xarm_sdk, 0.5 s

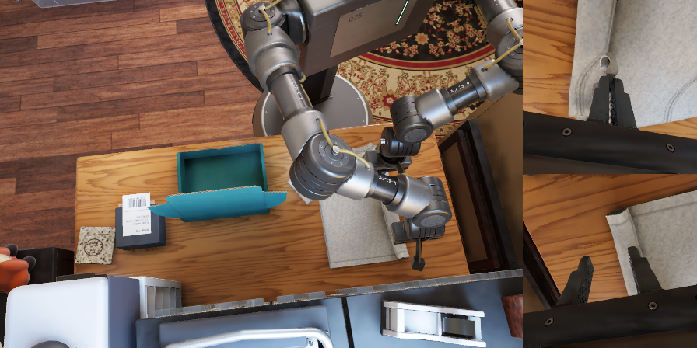R 643 -91 81, 12 15 -98, -29 -94 -18, 44. L 448 -86 67, 6 -6 -100, -30 -95 4, 4. Base. Camera 632 -484 1160, -28 9 -96, 40 92 -3
right.set_servo_cartesian([643.0, -91.2, 80.9, -169.8, -3.9, -17.8])
right.set_gripper_position(340)
left.set_servo_cartesian([448.4, -85.9, 67.5, 177.8, -4.3, -17.2])
left.set_gripper_position(33)
base.move(0.0, 0.0, 0.0)

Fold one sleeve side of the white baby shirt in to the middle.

right.set_servo_cartesian([643.5, -90.7, 81.0, -169.9, -3.9, -17.8])
left.set_servo_cartesian([447.6, -87.7, 67.0, 177.7, -4.5, -17.2])
left.set_gripper_position(51)
base.move(-0.1, 0.0, 0.0)
